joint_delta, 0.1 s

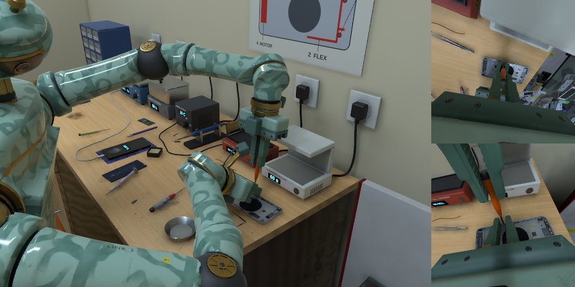R joints 91 19 -87 105 45 -78 -89, 633 41 25, 74 35 -58, 44 -90 1, 12. L joints 126 4 -112 50 -91 107 34, 644 46 102, -12 -6 -99, 44 -90 0, 10. Torso joints 144. Base. Camera 346 -630 529, 24 85 -46, 96 -28 -2

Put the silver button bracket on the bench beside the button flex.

R508500504503513493499498 L505484490451501529455490 B500500500
